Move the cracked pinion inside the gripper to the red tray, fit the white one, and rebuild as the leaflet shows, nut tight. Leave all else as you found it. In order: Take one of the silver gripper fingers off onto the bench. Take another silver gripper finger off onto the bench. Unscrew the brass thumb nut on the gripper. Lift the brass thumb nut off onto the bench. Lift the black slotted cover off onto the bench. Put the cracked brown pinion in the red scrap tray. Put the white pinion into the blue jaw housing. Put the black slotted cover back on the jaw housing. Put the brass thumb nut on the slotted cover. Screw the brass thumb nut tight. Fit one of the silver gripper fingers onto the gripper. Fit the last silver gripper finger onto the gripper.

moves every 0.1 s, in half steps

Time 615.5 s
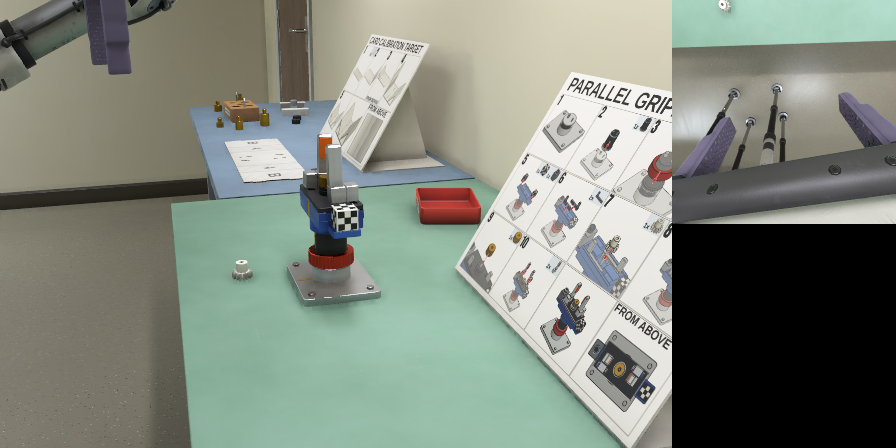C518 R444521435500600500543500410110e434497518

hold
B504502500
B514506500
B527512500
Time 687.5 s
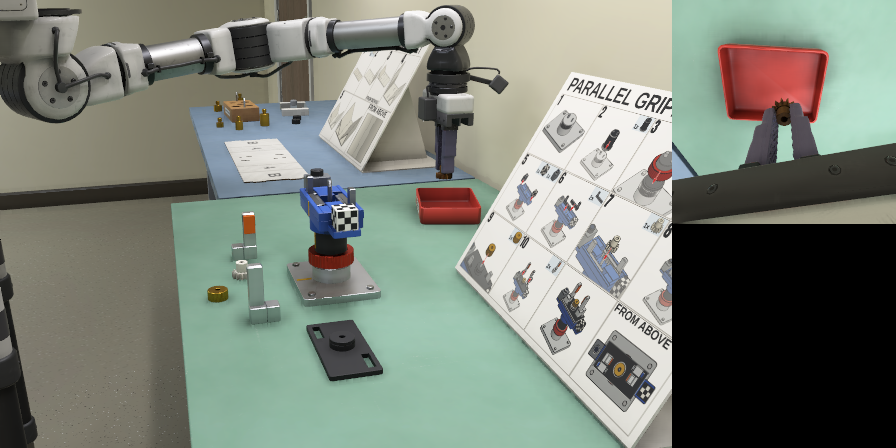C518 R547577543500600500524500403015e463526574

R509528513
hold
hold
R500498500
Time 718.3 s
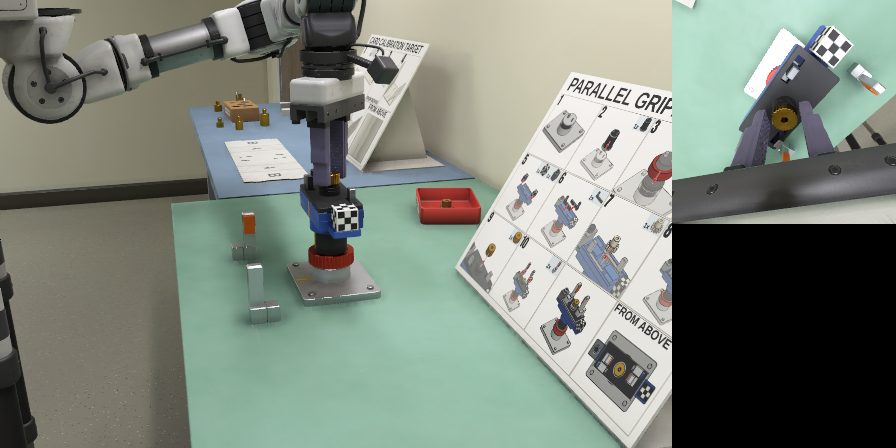C518 R500561469500600500464500407033e473516554

R500500500500386500500
R500500500500386500500
R498500500500384500500
R500498500500384500500
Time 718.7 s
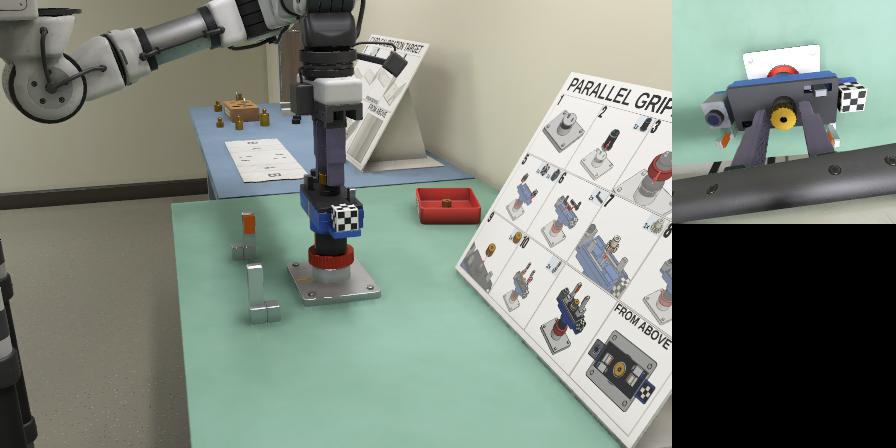C518 R500561469500600500545500411033e471510554

R500500500500384500500
R500500500500386500500
R500500502500386500500e494482499
R500498500500386500500e498494500
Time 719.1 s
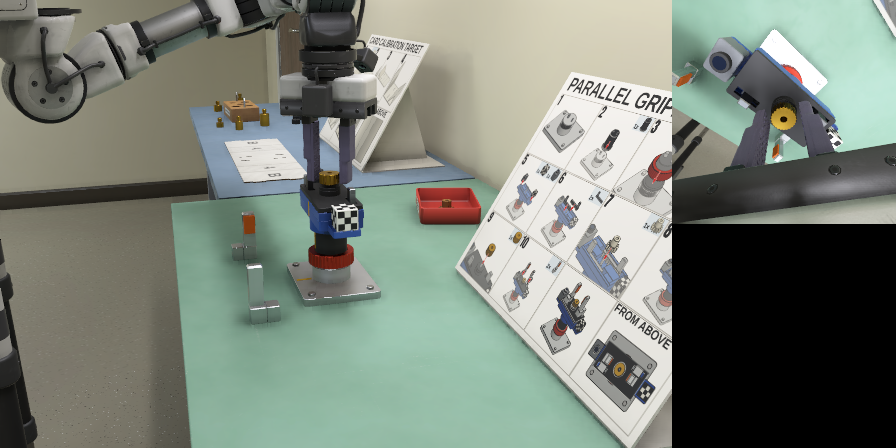C518 R500561469500600500596500473033e469504554

R500500500500384500500e498496500
R500500500500384500500e502506500
R500500500500384500500
R500500500500386500500e500500500
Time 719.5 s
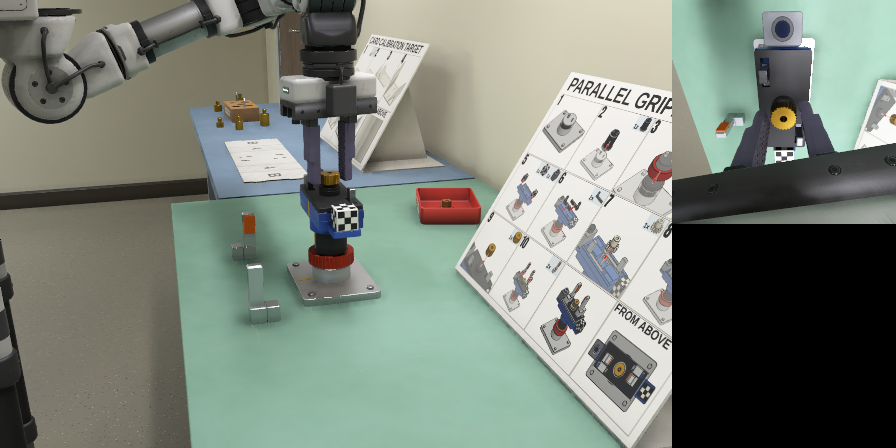C518 R500560469500600500584500554033e469504554

R500500502502386500500e502502500
R500500500500386500500e502502500
R500500500500384500500e502506500
R498500500500384500500
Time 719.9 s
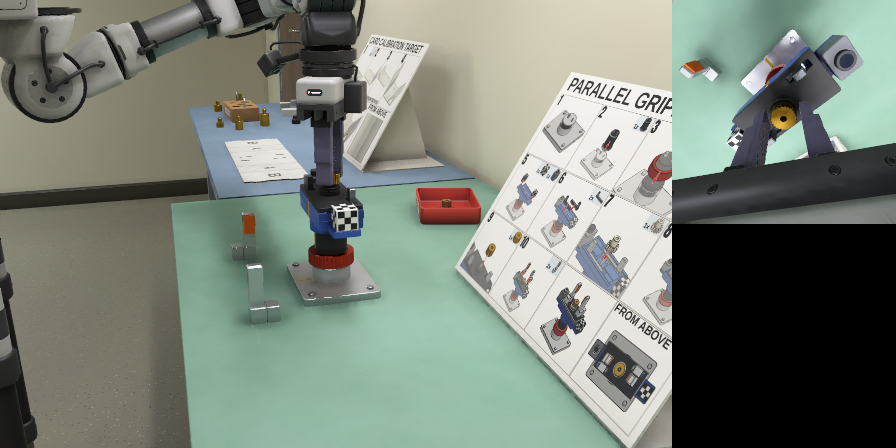C518 R499561469500600500517500599033e470504554

R500500500502386500500e500498498
R500498500502386500500e502502500
R500500500500384500500e500502502
R500500502500384500500e500506504
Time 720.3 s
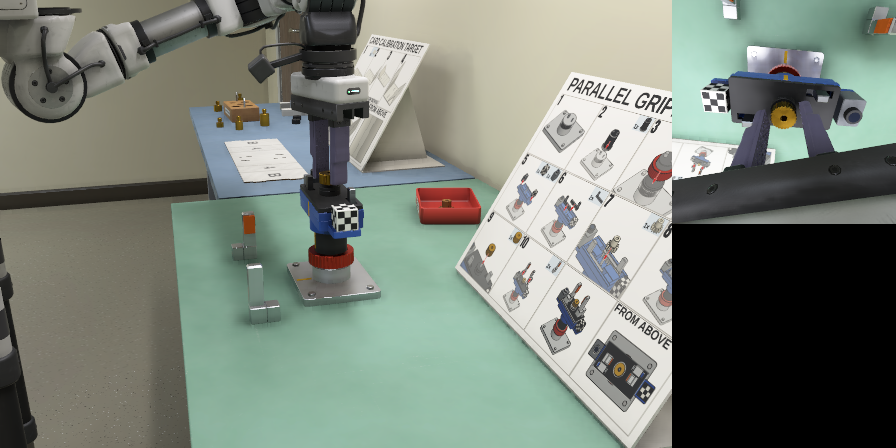C518 R500560470500600500438500579033e469504554

R500500500500386500500
R500500498502394500500e494480497
R500500500502430500500
hold
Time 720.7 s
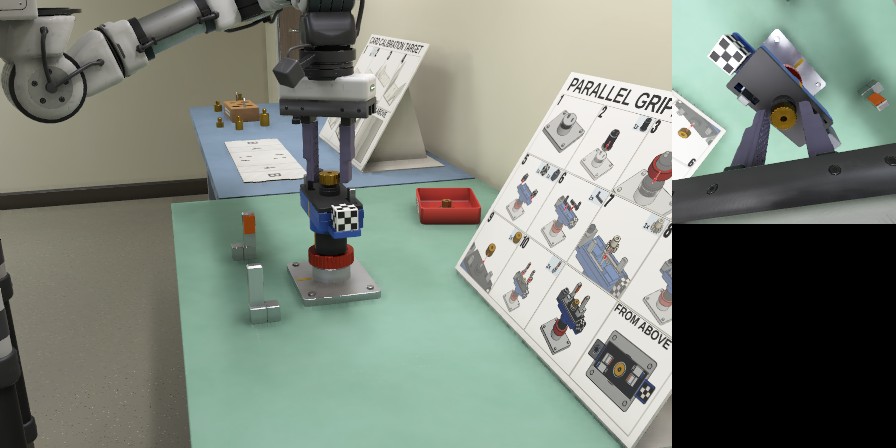C518 R499560469500600500404500529033e469502554

hold
R500500500500500500467
hold
hold
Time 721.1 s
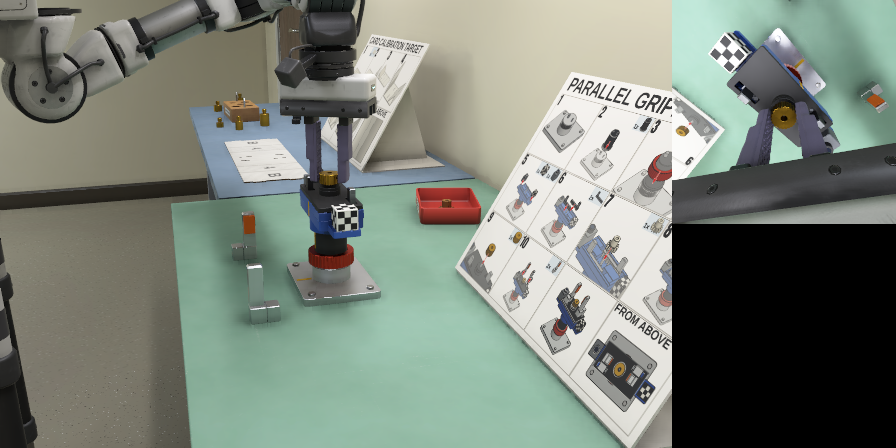C518 R500560470500600500404500528025e469502554

hold
hold
hold
R500500500500548500500
R500500500500594500500
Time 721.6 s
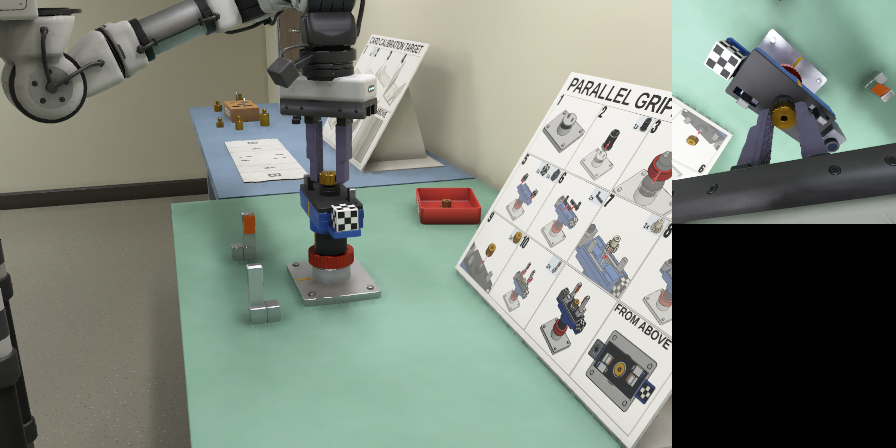C518 R500561469500600500413500549025e469502554

R500500500498614500500
R500500500498614500500
R500500500500614500500e510534503
R500500500500614500500
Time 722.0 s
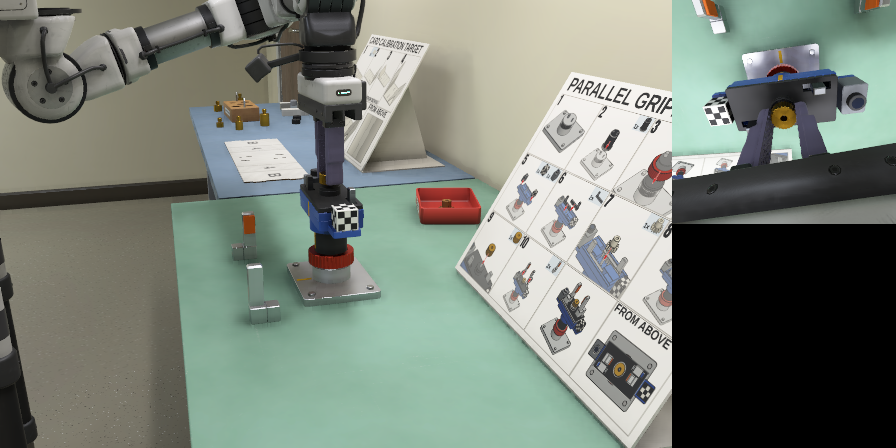C518 R500561469500600500477500597025e471509554

R500500500498616500500
R500500500498616500500
R500500500500614500500
R500498502500614502500e508532499
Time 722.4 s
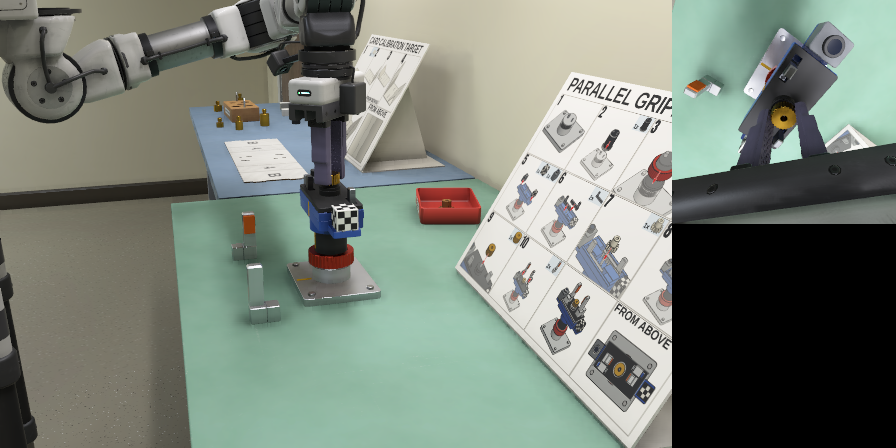C518 R500561469501600500557499582025e473515554

R500498502500616502500e506524499
R500500502500616500500e498496502
R500500502500614500500
R500500502500614502500
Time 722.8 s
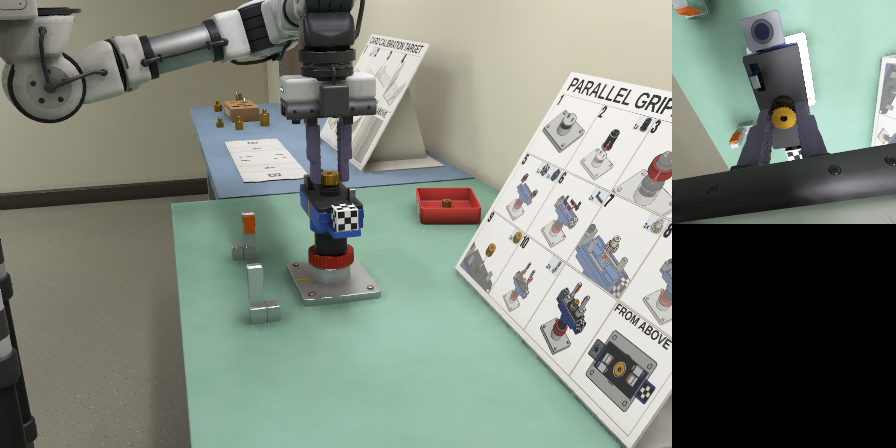C518 R499561469500600500599500513025e473517554

R500500502500616502500e498492500
R500500502500616500500
R500500502500614500500
R500500502500614502500e502508500
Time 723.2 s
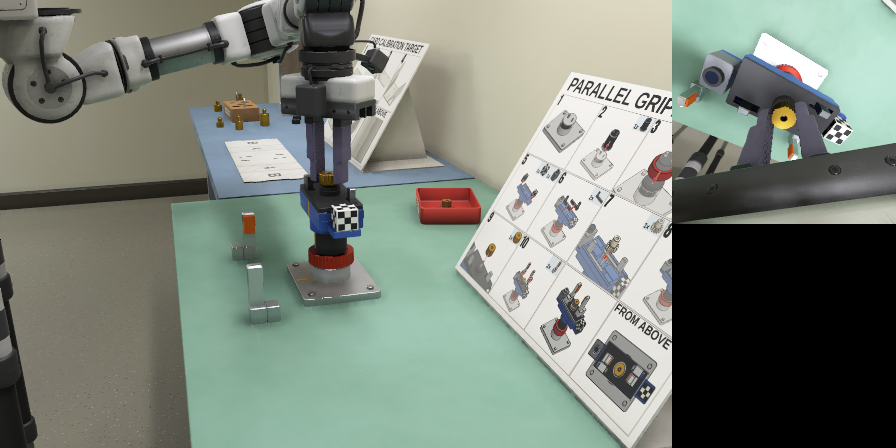C518 R499561469500600500576500435025e473518554

R500500502500616500500e496484500
R502500502500616500500
R502500502500614500500
R502500502500614500500e500498500
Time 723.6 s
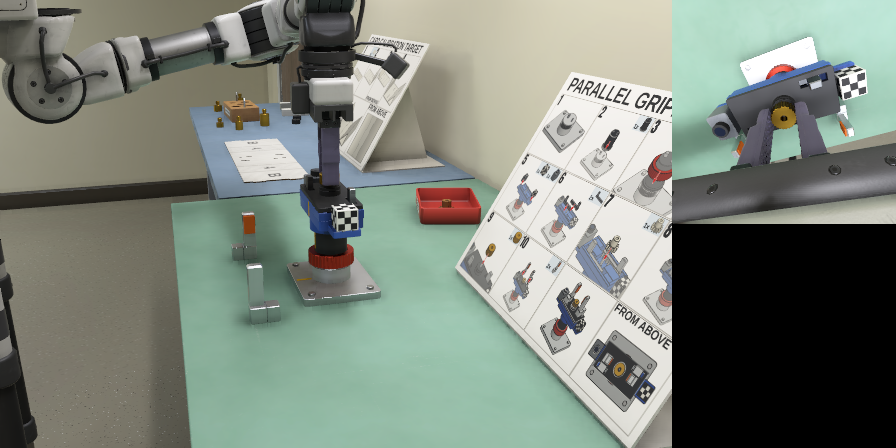C518 R499561469500600500503500400025e473518554

R502500502500616500500e496486502
R502500502500616500510
R502500502500614500508
R502500500500606500500
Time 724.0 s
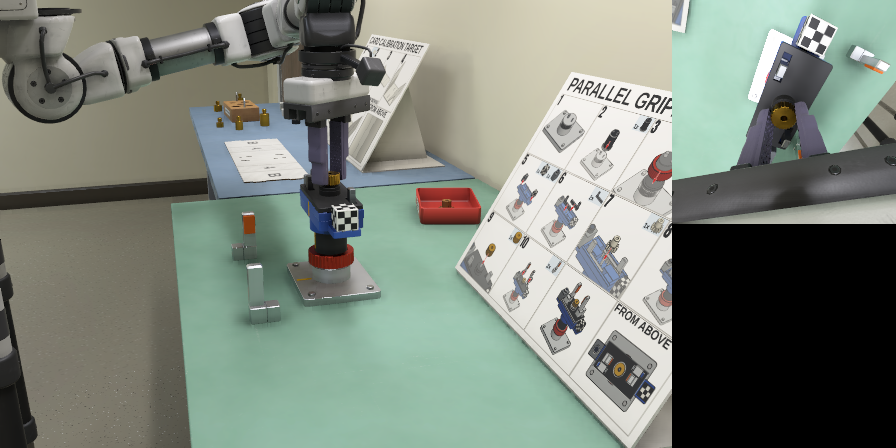C518 R499561469500600500428500430025e474518554

R502500500500568500500
R500500500500528500500
hold
hold
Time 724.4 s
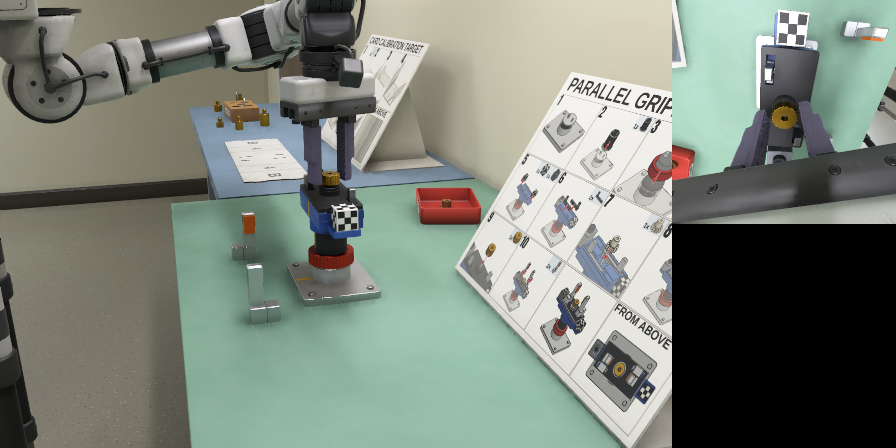C518 R500561470500600500415500447033e474520554

hold
hold
R500500500500452500500
R500500500500406500500
R500498500500386500500
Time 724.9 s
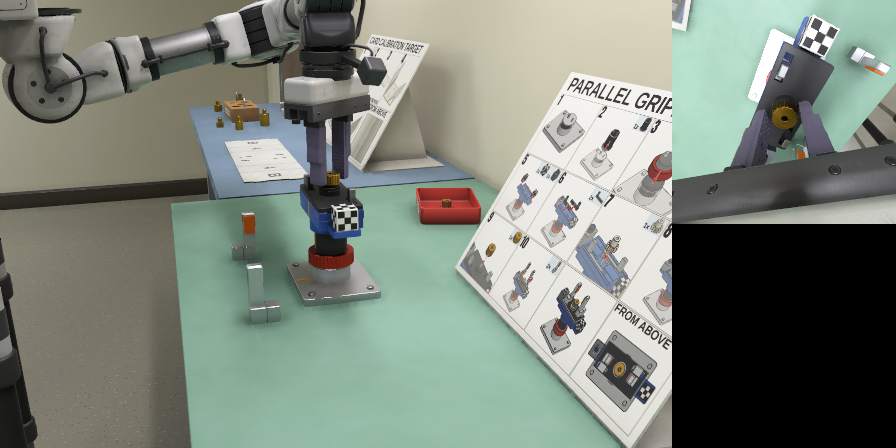C518 R499561469500600500445500416033e474518554

R500500500500386500500
R500500500500386500500
R500500500500386500500
R500500500500384500500
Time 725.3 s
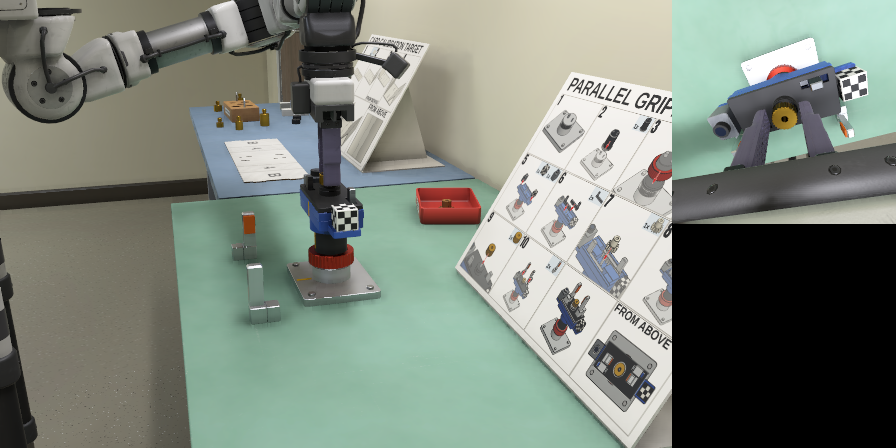C518 R500561469500600500525500403033e472512554

R500500500500384500500
R500500500500384500500
R500500500500386500500
R500500500500386500500
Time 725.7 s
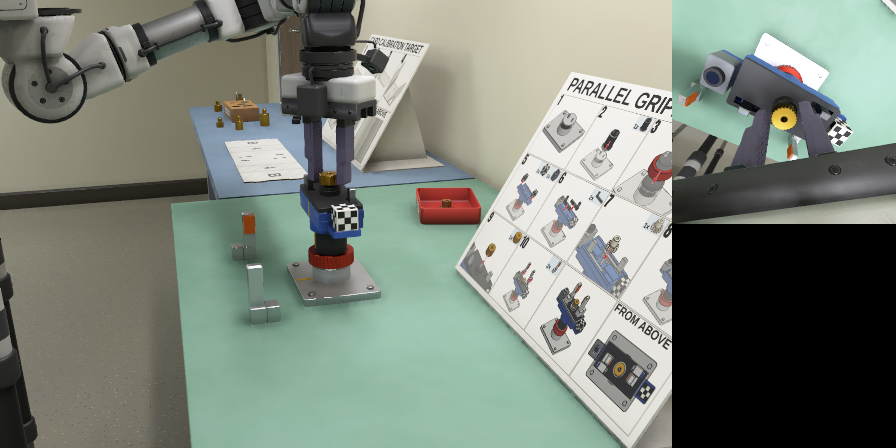C518 R500561469500600500588500453033e470506554

R500500500500386500500e494486501
R500498500500384500500e500500500
R500500500500384500500e500498500
R500500500500384500500e502504500
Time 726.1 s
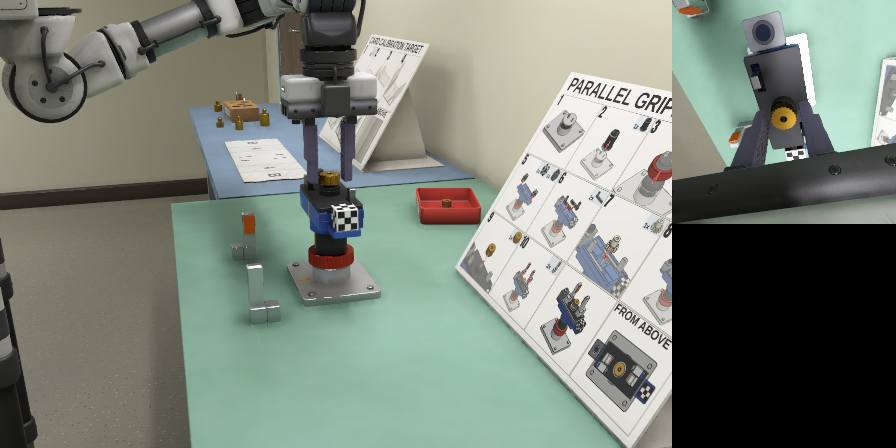C518 R500561469500600500594500535033e469504554

R500500500502386500500
R500500500502386500500e500502500
R500500500500386500500e500504502
R500502500500384500500e500502502
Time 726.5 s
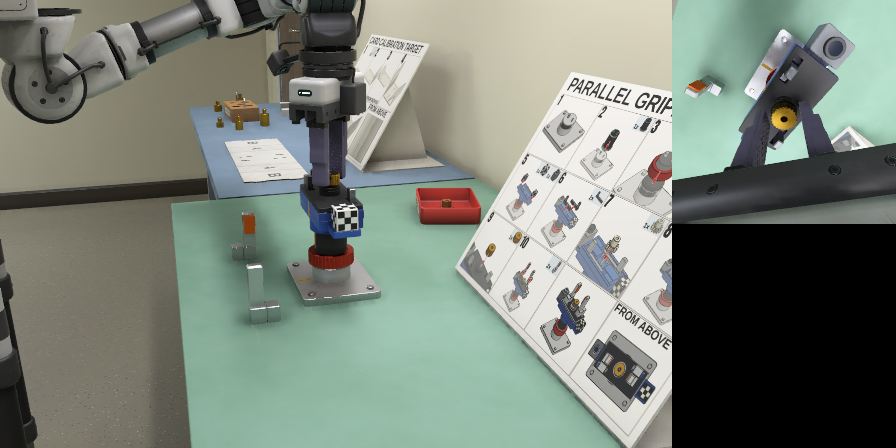C518 R500561469500600500538500593033e470505554

R500500502502384500500e502506502
R500498500502386500500
R500500500500386500500e500500500
R500500500500384498500e500502500
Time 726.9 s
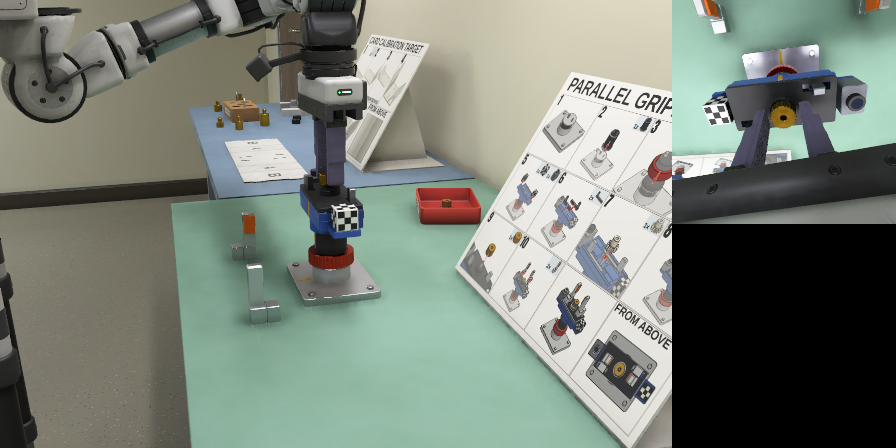C518 R500560470500600500466500594033e469504554

R500502500500384500500
R500500500502386500500e502502498
R500498500502394500500
R500500498500432500500e500500500
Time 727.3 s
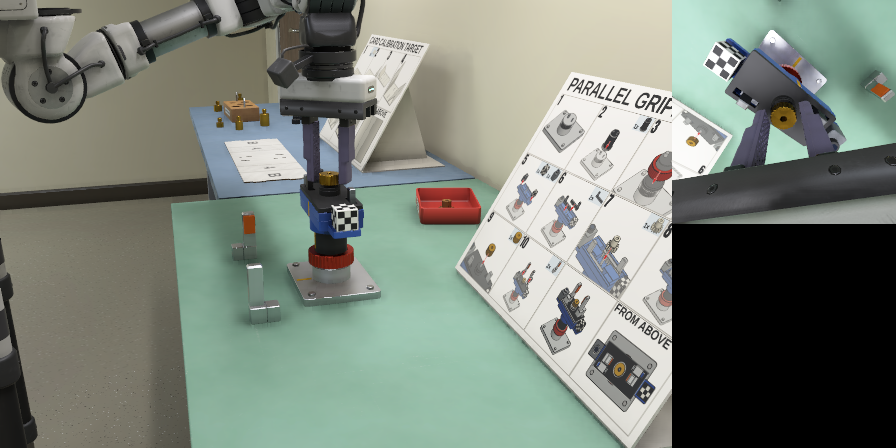C518 R500561470500600500406500534033e469504554

R500500500500472500500
hold
R500500500500500500467
hold
hold
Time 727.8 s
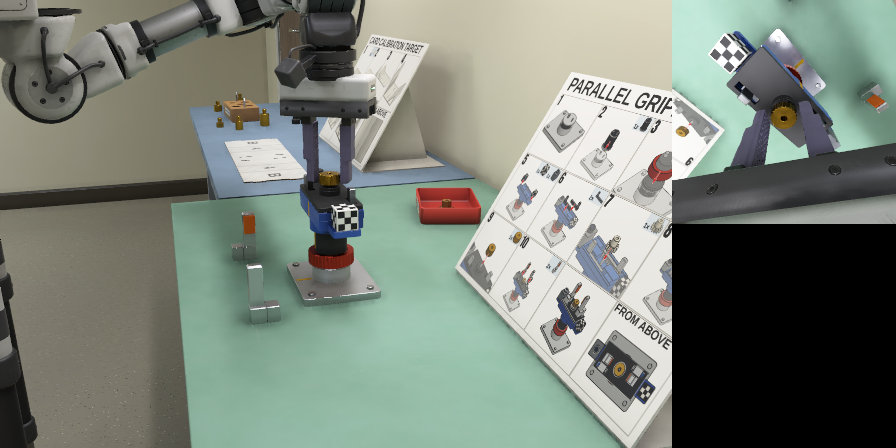C518 R499561469500600500404500528032e469504554

hold
hold
hold
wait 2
R500500500500546500500
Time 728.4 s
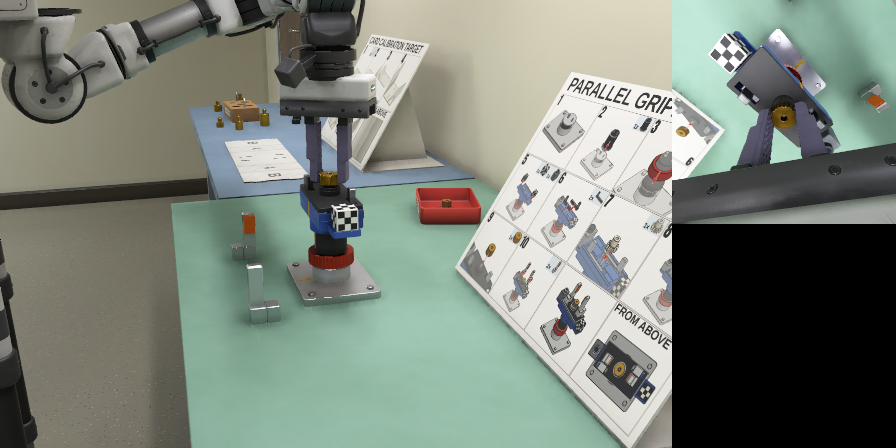C518 R500561469500600500405500531025e469504554

R500500500500594500500
R500500500500614500500
R500500500498614500500
R500500500498614500500e510536503
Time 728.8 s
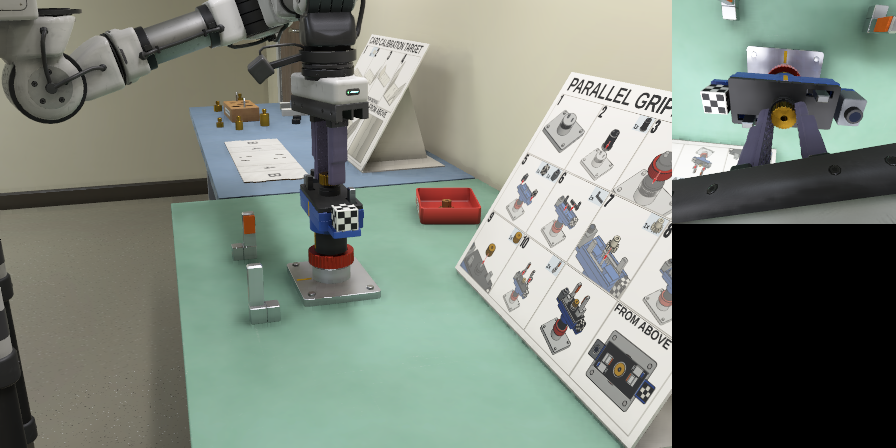C518 R500561469500600500457500590025e471509554

R500500500500616500500
R500500500500616500500
R500500500498616500500
R500500502498614500500
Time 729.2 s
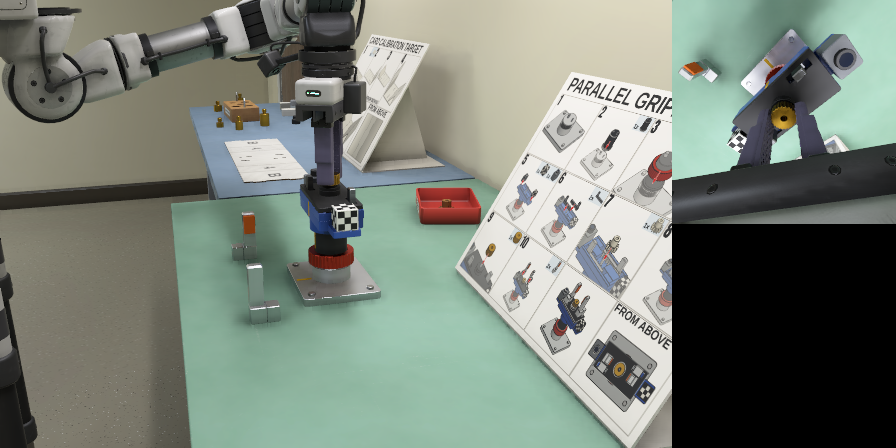C518 R500561469500600500539500592025e473515554

R500500502500614500500
R500500500500614500500e500500500
R500500500500616502500
R500500502500616502500
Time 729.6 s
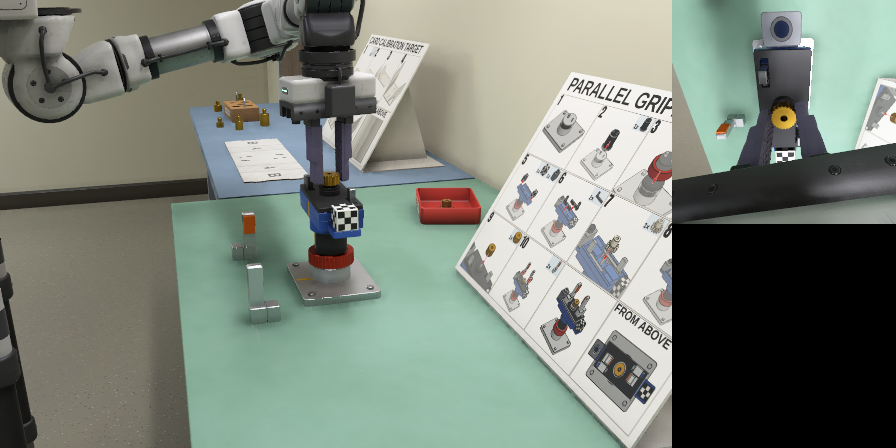C518 R499561469500600500594500533025e473517554

R500500502500616502500e498500504
R500500502500614502500e496486502
R500500502500614502500
R500500502500616502500
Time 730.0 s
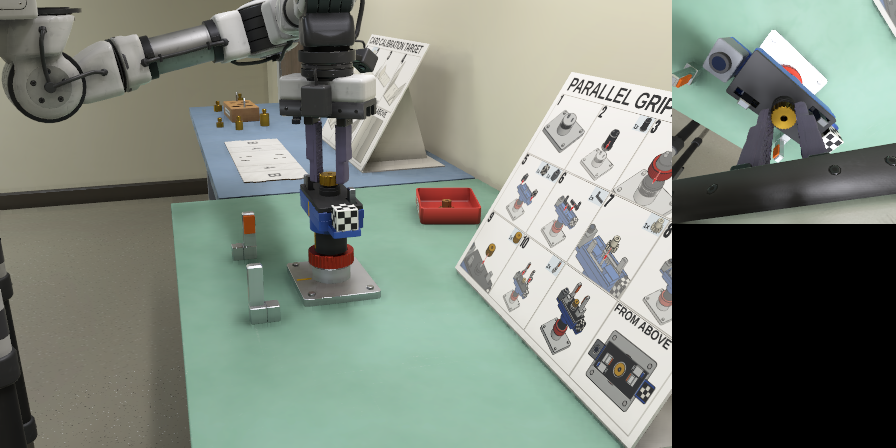C518 R499561469500600500588500453025e473517554

R500500502500616502500e498494500
R500500502500614502500
R500500502500614500500
R500500502500616500500e502508500
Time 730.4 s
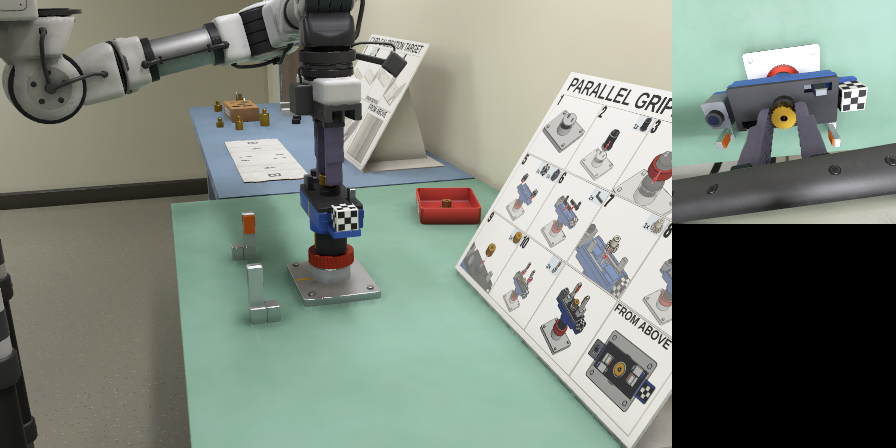C518 R499561469500600500524500403025e473518554

R500500502500616500500e498486498
R500500502500614500500
R500500502500614500510
R500500502500616500509
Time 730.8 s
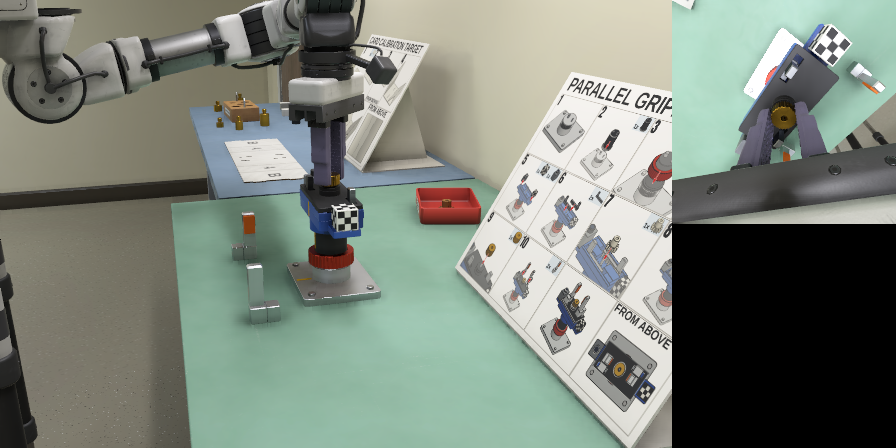C518 R499561469500600500444500417026e474519554

R500500500500608500500
R500500498500568500500
R500500500500526500500
hold
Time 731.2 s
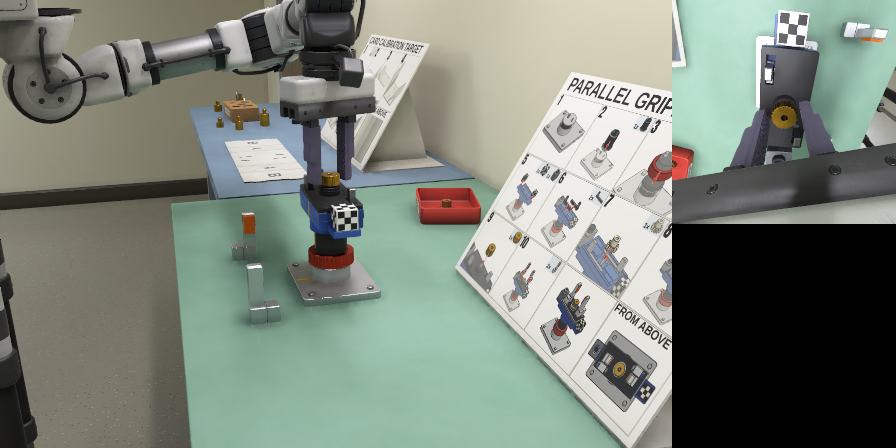C518 R499561470500600500415500447034e474521554

hold
hold
hold
R500502500500454500500
R500500500500408500500
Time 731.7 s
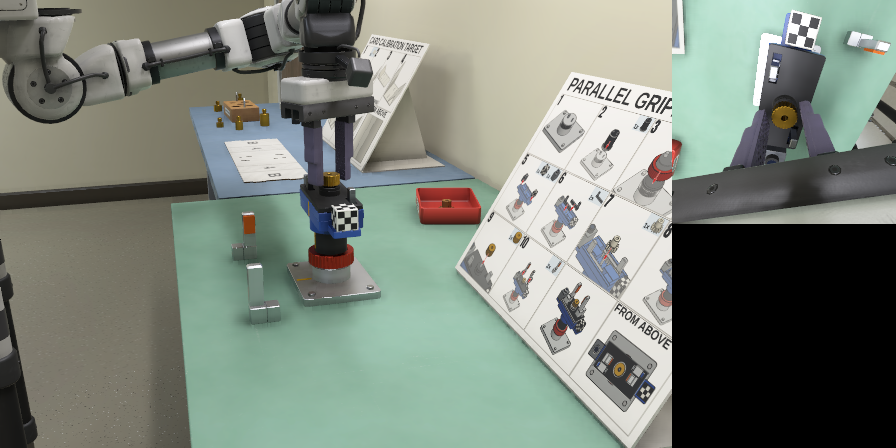C518 R499561470500600500422500437034e474521554

R500500500500386500500
R500500498500386500500
R500500500500386502500
R500500500500384502500
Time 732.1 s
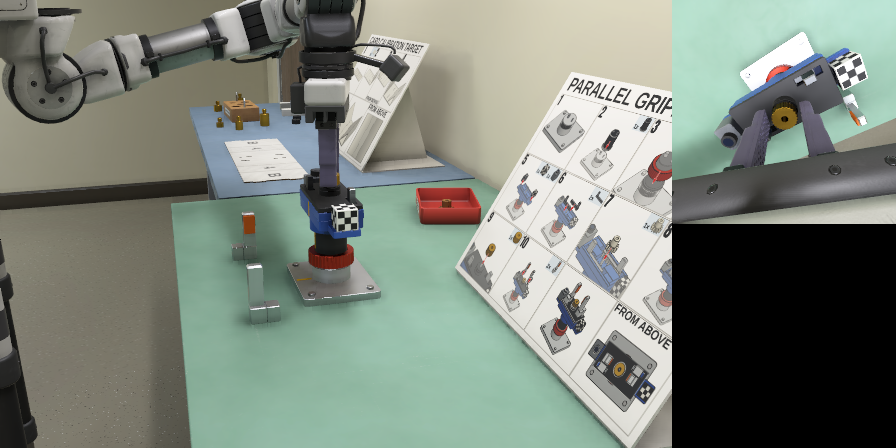C518 R499561470500600500504500400034e473516554

R500500500500384500500
R500500500502384500500
R500500500500386500500
R500498500500386500500
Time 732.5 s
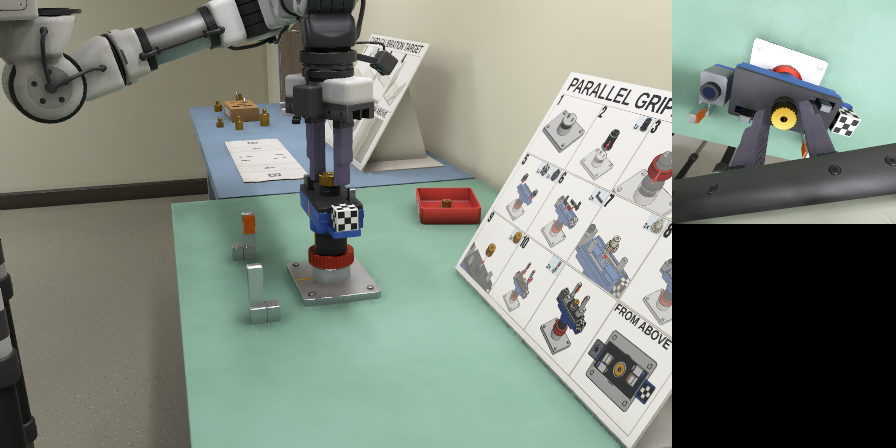C518 R500561469500600500577500436034e471510554

R500500500500386500500
R500500500500384500500
R500500500500384500500e496490500
R500498500500386500500e498496500
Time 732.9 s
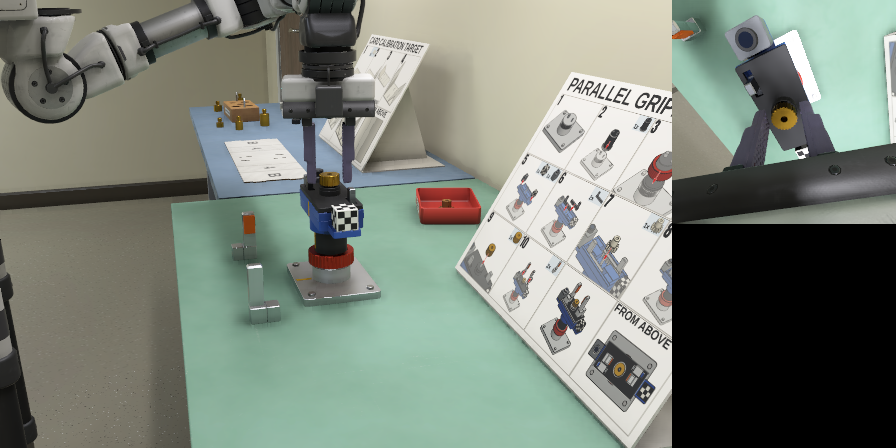C518 R499561469500600500600500504034e470505554

R500500500500386500500e498492498
R500500500502384500500e502502500
R500500500502384500500
R500502500500386500500e500500500
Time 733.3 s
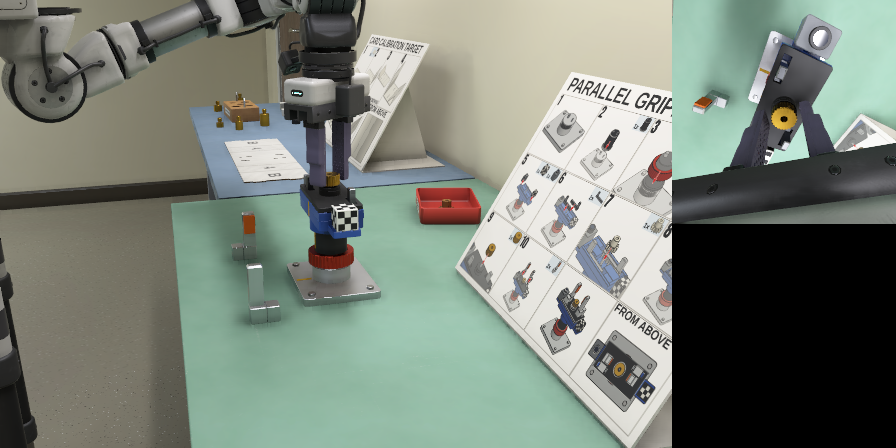C518 R500561469500600500556500583034e470504554

R500500502500386500500e500504502
R500500500500384500500e500502500
R500500500502384500500e502504500
R500500500502386500500
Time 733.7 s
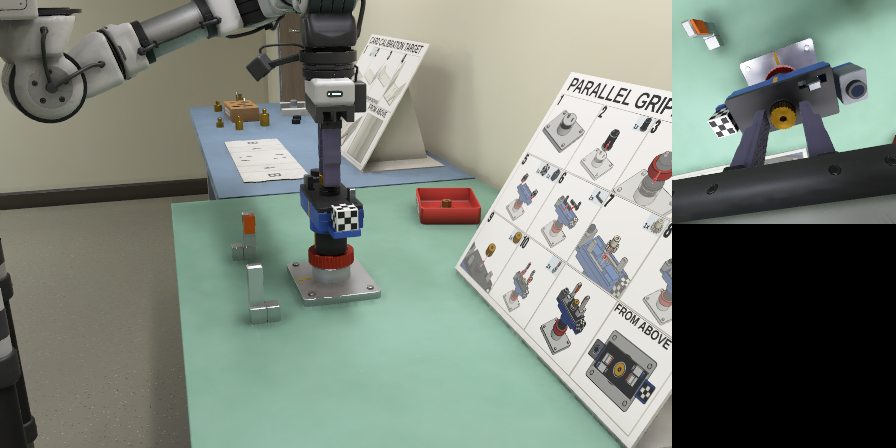C518 R499561469500600500476500597034e470504554

R500500500500386500500e500500500
R500498500500384498500e500504502
R500500500500384500500
R500500500502392500500
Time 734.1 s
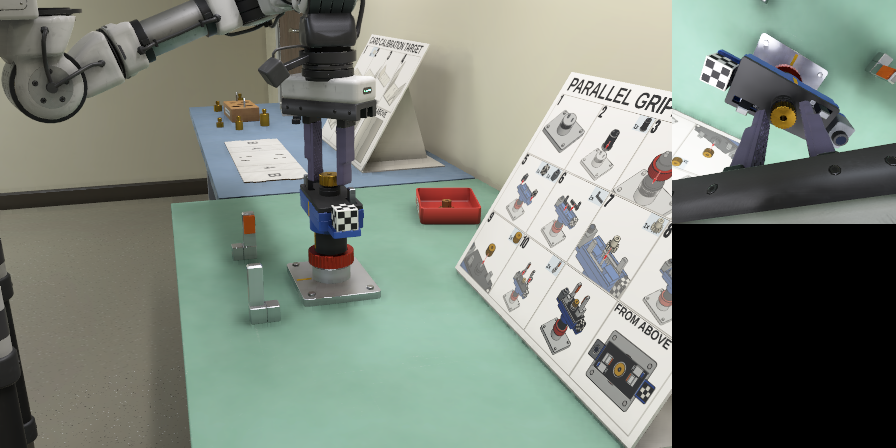C518 R500561470500600500412500547034e469503554

R500500500500432500500
R500500500500474500500
hold
R500500498500500500466
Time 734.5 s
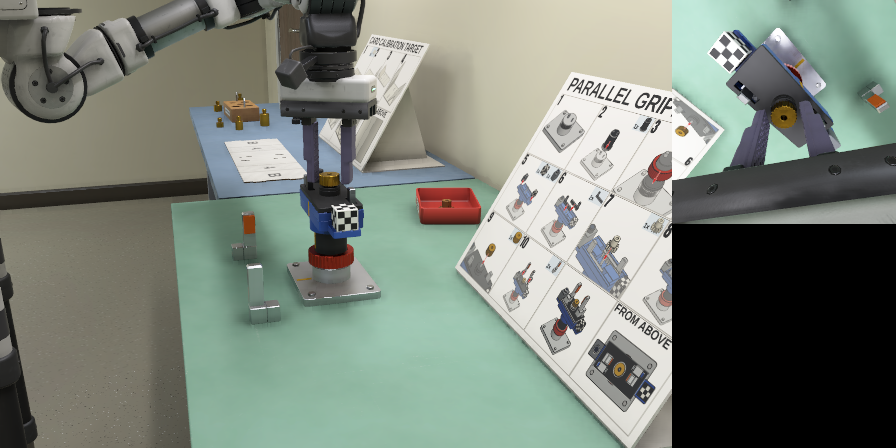C518 R500561470500600500404500528034e468500554

hold
hold
hold
hold
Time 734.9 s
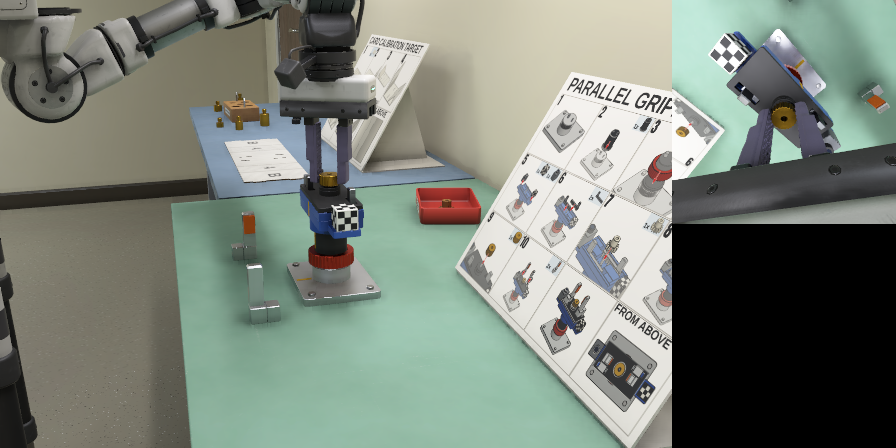C518 R500561469500600500404500528025e468500554

hold
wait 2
R500500502500548500500
R500500502500594500500e512534503
R500500500500614500500
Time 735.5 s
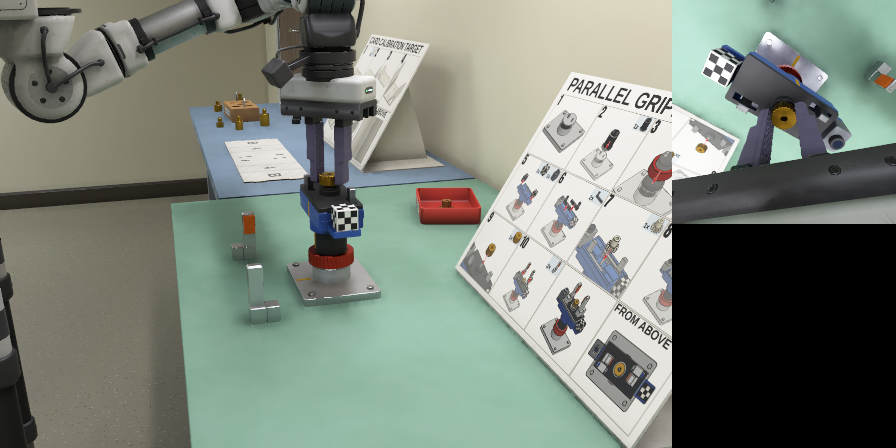C518 R500561469500600500418500558025e469503554

R500500500500614500500
R500500500500614500500
R500500502500614500500
R500500502500616500500
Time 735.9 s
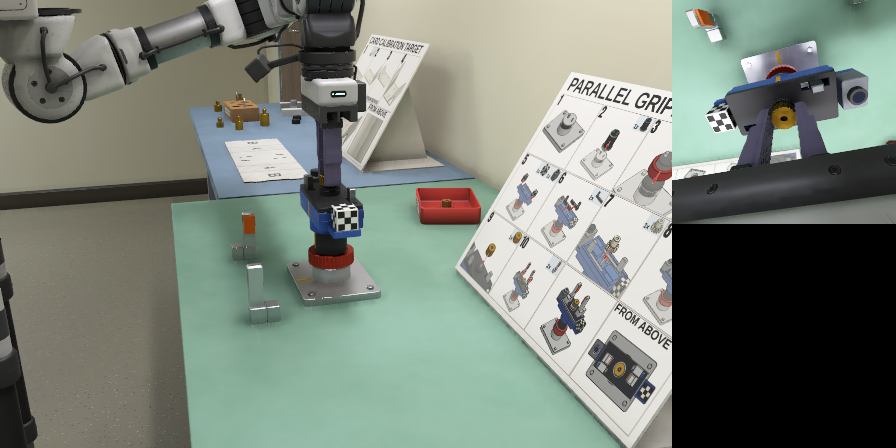C518 R499561469500600500487500599025e471510555

R500500502500616500500e510534499
R500500500500614500500
R500500500500614502500
R500500500500616502500
